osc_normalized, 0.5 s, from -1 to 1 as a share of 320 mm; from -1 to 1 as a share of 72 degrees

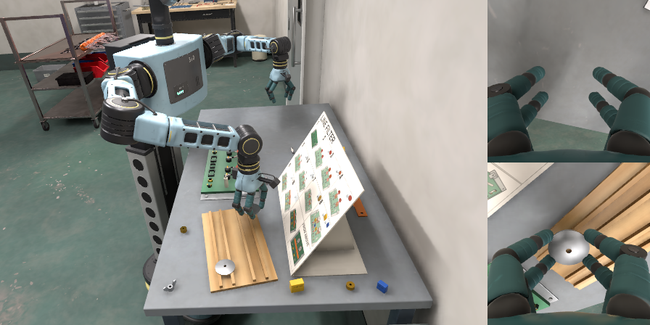R 493 -246 74, 1 -1 -100, -4 -100 1, 35, tips 19 -25 130, 19 25 130, -19 26 130, -19 -25 130. L 299 401 150, 0 0 -100, -69 -73 0, 56, tips 18 36 131, 19 -36 131, -19 -36 131, -19 35 131. Base. Camera 882 -922 713, -44 73 -53, 87 48 -6

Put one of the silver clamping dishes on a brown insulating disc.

[-0.251, 0.404, 0.017, -0.003, -0.001, 0.384, 0.65, 0.000, 0.000, 0.000, 0.000, 0.000, 0.000, 0.000, 0.000, 0.000, 0.000, 0.000, 0.000, 0.000, 0.000, 0.000, 0.000, 0.000, 0.000, 0.00, 0.000, 0.000, 0.000, 0.000, 0.000, 0.000, 0.000, 0.000, 0.000, 0.000, 0.000, 0.000, 0.000, 0.000, 0.000]
